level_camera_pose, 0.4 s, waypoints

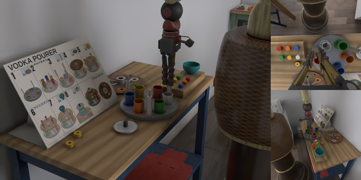R 136 525 1272, 1 100 0, -51 0 -86, 17. Camera 1448, 0 41 91, 100 1 0
R534631568501600500449500414017

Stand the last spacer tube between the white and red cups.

R534630568500600500449500414032
